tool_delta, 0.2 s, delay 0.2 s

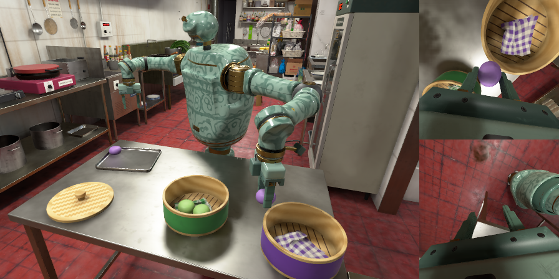R -421 410 1320, 0 100 0, 95 0 32, 60. L 153 418 545, 0 100 1, 8 1 -100, 46. Base. Camera 554, 1 42 91, 100 -1 0

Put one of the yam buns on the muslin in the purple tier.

R500500500 L500500500500500500499 B494514500
